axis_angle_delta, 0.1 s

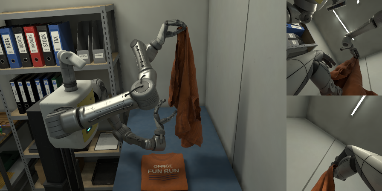R 616 220 910, 98 17 8, -8 -2 100, 0, tips 17 41 135, 25 54 136, 6 53 136, -11 52 132. L 536 192 467, 71 30 64, 71 -30 -64, 74, tips 11 -6 134, 25 -96 136, 6 -96 135, -11 -97 131. Base. Camera 607 -1035 1077, -16 90 -40, 99 15 -7

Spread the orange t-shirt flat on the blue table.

right position: 0.0 0.0 0.0; thumb: 0.6 4.3 -2.3; index: -0.7 -2.4 -1.2; middle: -0.1 -1.3 -0.8
left position: 1.0 0.5 1.5; rotation: -0.57 0.82 -0.08 0.1; gripper: 7.4; thumb: 0.0 0.0 0.0; index: 0.0 0.0 0.0; middle: 0.0 0.0 0.0; ring: 0.0 0.0 0.0
base: 0.0 0.0 0.0
